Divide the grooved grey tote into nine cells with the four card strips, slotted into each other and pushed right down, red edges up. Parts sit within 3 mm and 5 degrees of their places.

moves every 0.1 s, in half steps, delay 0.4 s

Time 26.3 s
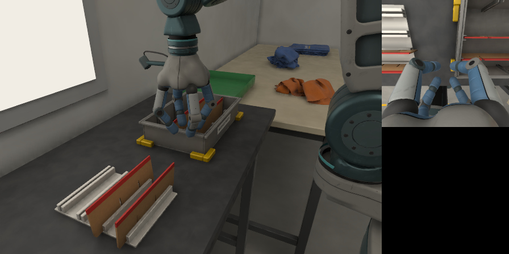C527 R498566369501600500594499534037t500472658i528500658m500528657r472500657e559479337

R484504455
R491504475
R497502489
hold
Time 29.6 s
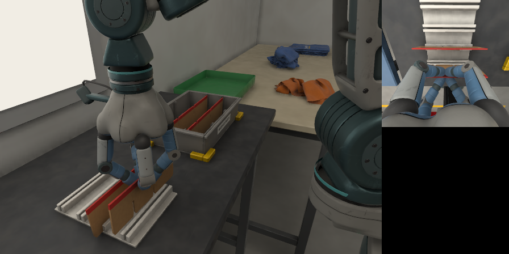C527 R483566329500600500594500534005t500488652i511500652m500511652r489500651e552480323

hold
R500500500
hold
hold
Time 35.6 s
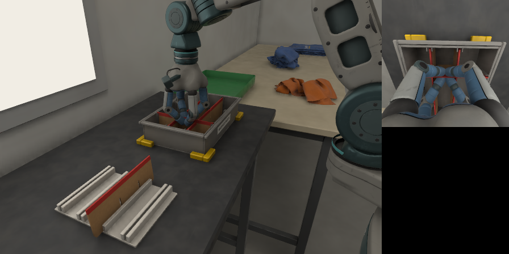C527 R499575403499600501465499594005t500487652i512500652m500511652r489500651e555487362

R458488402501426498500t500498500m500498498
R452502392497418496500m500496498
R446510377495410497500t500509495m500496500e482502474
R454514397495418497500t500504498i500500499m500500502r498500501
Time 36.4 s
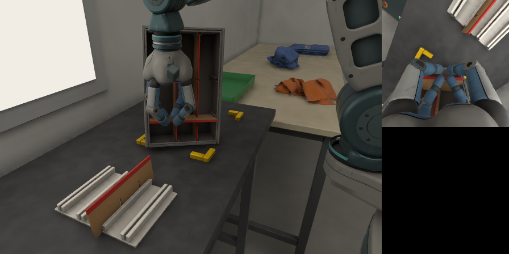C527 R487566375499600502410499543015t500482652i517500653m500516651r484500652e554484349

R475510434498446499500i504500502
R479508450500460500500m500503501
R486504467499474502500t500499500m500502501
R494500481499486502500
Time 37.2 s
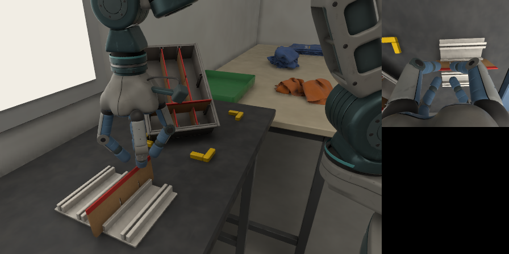C527 R477569348500600500405500467036t500473657i527500657m500527657r473500657e547485342

hold
hold
R495504493
R490508481
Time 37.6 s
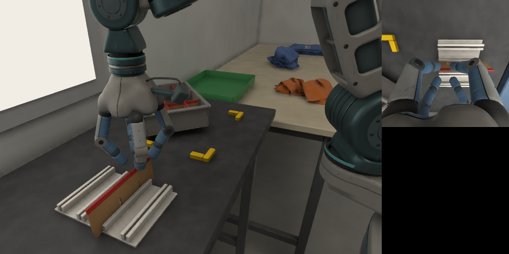C527 R477569348500600500406500466037t500472657i527500657m500528657r473500657e547485341

R483512468
R481516464
R484524471t500505498i493500497m500492497r506500498
R492530482t500504500i496500500m500496500r503500500
R499528490t500502500i499500500m500499500r501500500
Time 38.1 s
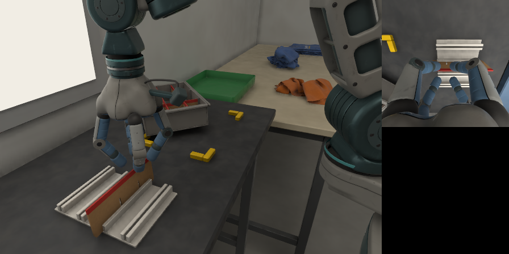C527 R476570345500600500406500466037t500472657i527500657m500528657r473500657e545486340

R502520496500500500500t500505498i491500497m500491497r509500497
Rt500501501i500500501m500500501r501500501
R500504500t500507498i489500496m500489496r510500496
Rt500513494i481500490m500481490r518500490
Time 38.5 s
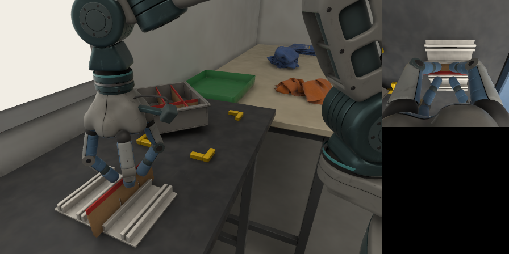C527 R473575340500600500406500467029t500476656i523500656m500523656r476500656e542487338

Rt500503501i499500502m500498502r501500502
Ri506500504m500506504
Rt500496502i501500501m500502501r497500502
Rt500511494i482500490m500483490r517500491
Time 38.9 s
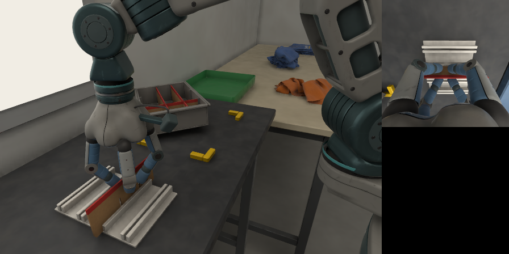C527 R473577340500600500406500467019t500480656i518500655m500518655r482500655e541487338

Rt500521488i468500480m500468480r530500480
Rt500500502i506500503m500507503r494500503
Rt500498501i497500499m500498499r502500499
Rt500507496i484500490m500485491r515500491
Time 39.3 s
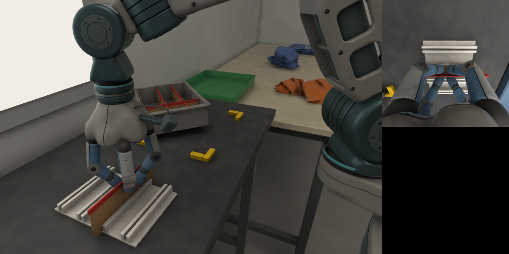C527 R473577339500600500406500466016t500482656i517500656m500517656r483500656e541487338

Rt500517488i471500479m500471479r529500479
Rm500473481r527500481
R499492502t500514491i474500481
R499478502
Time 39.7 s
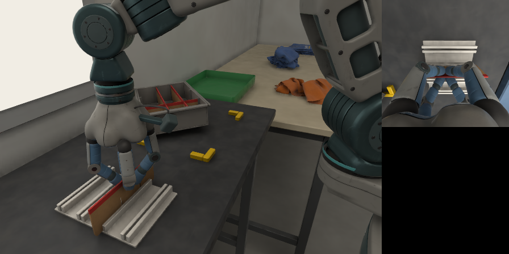C527 R473577339500600500406500466009t500486655i513500655m500514654r486500654e541487338

R500460500
R500444500
R500438500
R500442500
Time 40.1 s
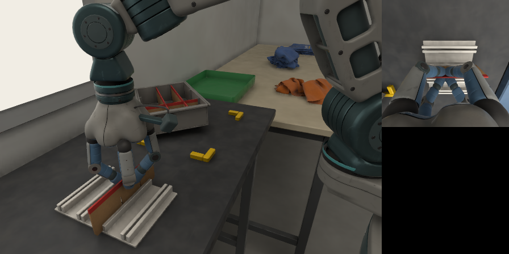C527 R473576340500600500406500466004t500488653i511500653m500511653r489500653e542487338

R500452500
R500464500
R500478500
hold
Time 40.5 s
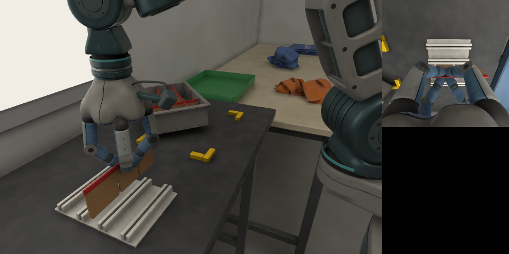C527 R473565340500600500406500467004t500488653i511500653m500511653r489500653e544485337

R500498500
hold
hold
R508496518500510500500
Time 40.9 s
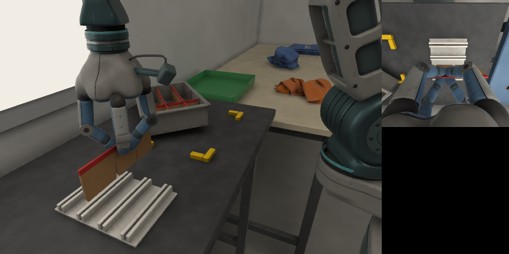C527 R473558340500600500406500467004t500488653i511500653m500511653r489500653e545485337

R516492538500520500500i474501481r525501483
R529488564500532500500
R535488581500542500500
R540488593500548500500
R542490598500550500500
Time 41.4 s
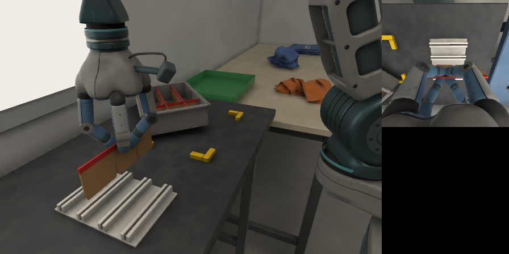C527 R474558342500600500404500471004t500488653i511500653m500511653r489500653e546484338

R544494599500552500500t500513492i474501480r525501482e526500539
R544498599500552500500i474501480r525501482
R544502599500550500500i474501480r525501482
R542502598501550498500i474501481r525501483
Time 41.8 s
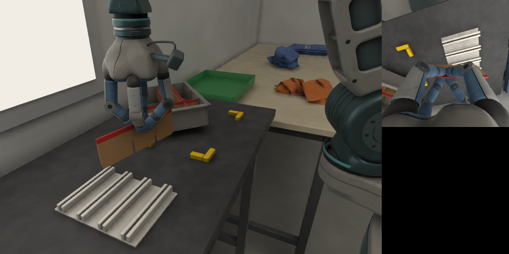C527 R481555359500600500400500501004t500488653i511500653m500511653r489500653e553483345

R542500598501552498500i474501481r525501483
R543500601500552500500t500512493i474501481r525501483
R543502601500550500500i474501480m501474481r525501482
R544502599502550501500i474501480m501474481r525501482
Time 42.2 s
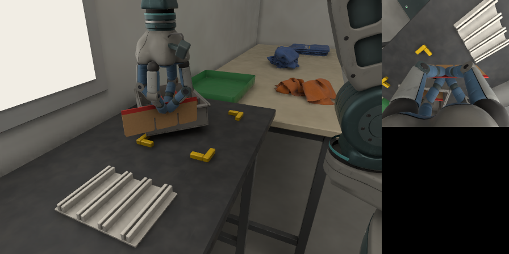C527 R490555380500600500407500537004t500488653i511500653m500511653r489500653e557483352

R542504598502552501500i474502480m501474481r525502482
R542504598500550500500i474502480m501474481r525502482
R537510586500544500500i474502480m501474481r525502482
R531516572503538499500i474502480m501474481r525502482
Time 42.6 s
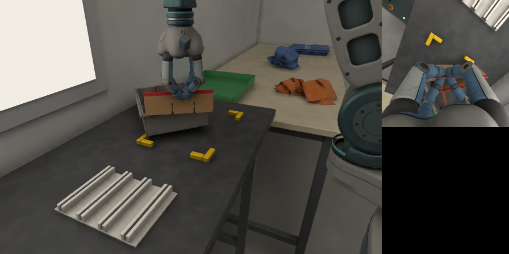C527 R499555401500600499427501568004t500488653i511500653m500511653r489500653e558485361

R522514551503528499500i474502481m501474481r525502482
R515512535502518501500i474502481m501474481r525502482
R507512517500510500500i474502481m501474481r525502482
R503510506i474502481m501474481r525502482
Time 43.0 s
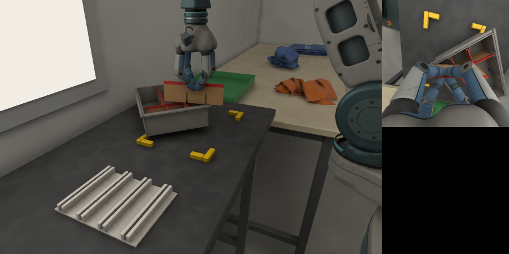C527 R507557420500600499454501589004t500488653i511500653m500511653r489500653e558489370

R498508499i474502481m501474481r525502482
Ri473502481m501474481r525502482
Ri474502481m501474481r525502482
R500502500i474502480m501474481r525502482
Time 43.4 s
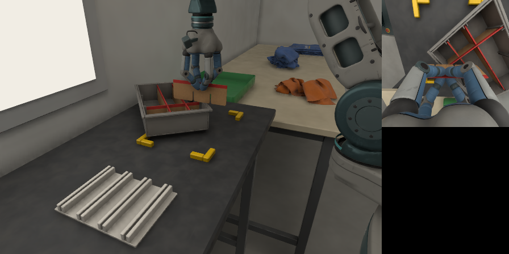C527 R510559426500600500466501594004t500488653i511500653m500511653r489500653e558491373

Ri473502480m501474481r525502482
Ri473502480m501474481r525502482
Ri474502480m501474481r525502482
R498500499i474502480m501474481r525502482
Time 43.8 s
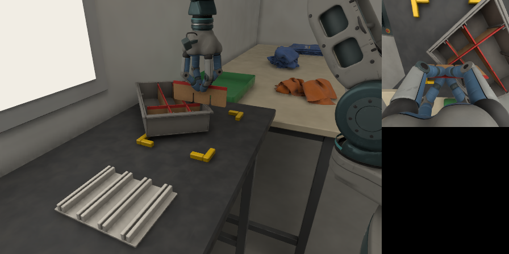C527 R510560426500600500465500594004t500488653i511500653m500511653r489500653e558491372

R498496499i474502480m501474481r525502482
R500490500i473502480m501474481r525502482
R500486500i473502480m501474481r525502482
R500484500i473502480m501474481r525502482
R500484500i473502480m501474481r525502482
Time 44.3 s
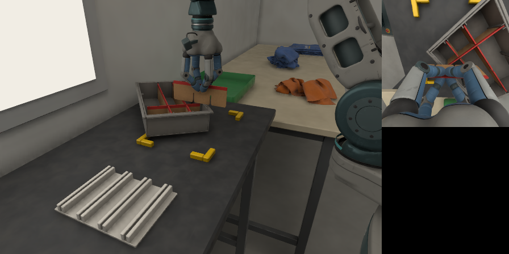C527 R510560426500600500465500594004t500488653i511500653m500511653r489500653e558491372

R500482500i473502480m501474481r525502482
R502482501i473502480m501474481r525502482
R500474500i473502480m501474481r525502482
R499462497i473502480m501474481r525503482
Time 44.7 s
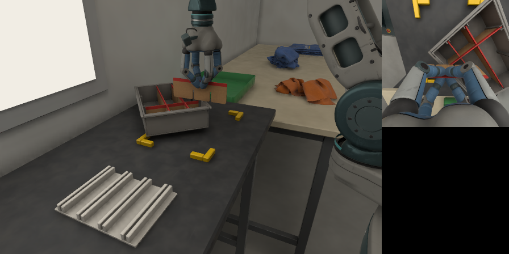C527 R510556426500600500465500594004t500488653i511500653m500511653r489500653e558491372

R491458479500490500500i473503481m501474481r525503482
R478466449500472500500i473503481m501474481r525503482
R465478419500458500500t500511493i473503480m501474480r525503482
R458490402500450500500i473503480m501474481r525503482
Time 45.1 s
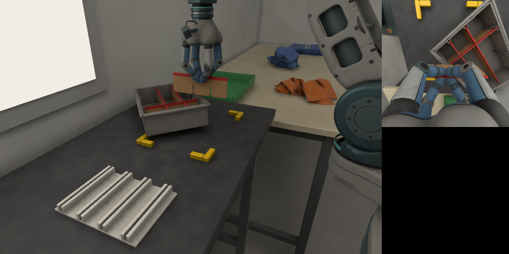C527 R510551426500600500465500594004t500488653i511500653m500511653r489500653e557490372

R456498396500450500500i473503480m501474481r525503482
R456500396500450500500i473503480m501474481r525503482e503484456
R455500395500450500500t500511494i473503480m501474481r525503482e501488462
R456502396498450499500i473503480m501474481r525503482
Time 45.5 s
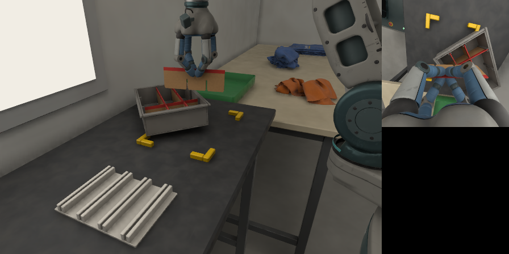C527 R504546411500600500442500582004t500488653i511500653m500511653r489500653e558486364

R456508396498448499500i473503480m501474481r525503482
R456512396500448500500i473503480m501474480r525503482
R458518397500450500500i473503480m501474480r525503482
R457522399500450500500i473503480m501474480r525503482
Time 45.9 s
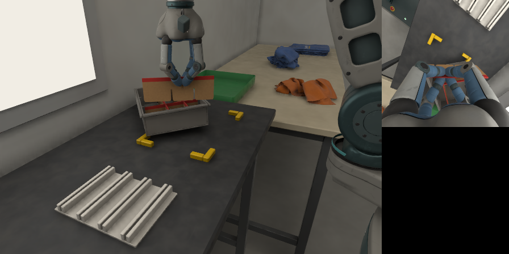C527 R495546390500600500417500556004t500488653i511500653m500511653r489500653e558484354

R456528401498450499500i473503480m501474481r525503482
R456532401498450499500i473503479m501474480r525503482
R458536402500450500500i473503479m501474480r525503482
R460540403499450502500i473503479m501474480r525503482
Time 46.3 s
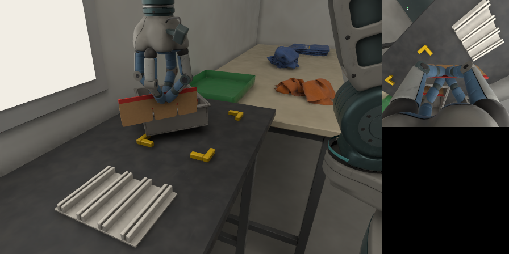C527 R486550368500600501402500522004t500488653i511500653m500511653r489500653e555483347

R466548420499454502500i473503479m502473480r525503482
R477558446499462502500i473503479m502473480r525503482
R489558471500476500500i473503479m502473480r525503482
R495546488i473503479m502473480r525503482
